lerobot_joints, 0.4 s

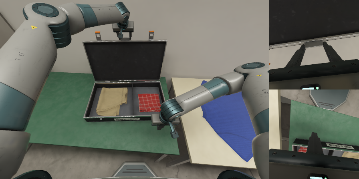R joints 82 35 -117 141 -124 78 -69, 372 -150 181, 9 0 -100, -2 100 0, 0. L joints 105 7 -112 51 80 -54 54, 947 73 480, 68 2 -74, -3 100 1, 70. Torso joints 886. Base. Head 0 49. Camera 137 -1 808, 66 0 -75, 0 -100 0
{"right_j1.pos": 82.2, "right_j2.pos": 35.1, "right_j3.pos": -116.8, "right_j4.pos": 140.9, "right_j5.pos": -124.1, "right_j6.pos": 77.9, "right_j7.pos": -69.0, "right_grip.pos": 0, "left_j1.pos": 104.7, "left_j2.pos": 7.1, "left_j3.pos": -112.3, "left_j4.pos": 51.4, "left_j5.pos": 80.1, "left_j6.pos": -54.4, "left_j7.pos": 54.4, "left_grip.pos": 55, "t1.pos": 885.8, "forward.pos": 0.0, "left.pos": 0.0, "turn_left.pos": 0.0, "pan.pos": 0.0, "tilt.pos": 48.7}

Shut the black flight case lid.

{"right_j1.pos": 82.3, "right_j2.pos": 35.1, "right_j3.pos": -116.8, "right_j4.pos": 141.0, "right_j5.pos": -124.0, "right_j6.pos": 77.9, "right_j7.pos": -69.0, "right_grip.pos": 0, "left_j1.pos": 110.5, "left_j2.pos": 14.3, "left_j3.pos": -114.1, "left_j4.pos": 73.4, "left_j5.pos": 75.6, "left_j6.pos": -57.5, "left_j7.pos": 68.8, "left_grip.pos": 49, "t1.pos": 885.4, "forward.pos": -0.1, "left.pos": -0.2, "turn_left.pos": 0.0, "pan.pos": 0.0, "tilt.pos": 48.6}
